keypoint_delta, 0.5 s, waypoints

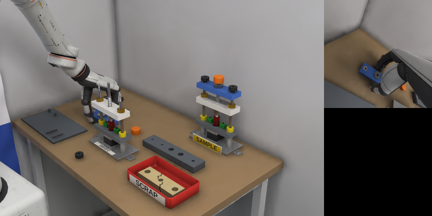R -223 630 1294, 0 100 0, 74 0 67, 58, tips 22 27 177, 34 106 178, 9 106 178, -14 57 94, -30 55 84. Base. Camera 651, 0 42 91, 100 1 0

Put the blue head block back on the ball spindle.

R500501500523500522475500478t501519498i500485499m500486499r500500499l500500499 B500500500
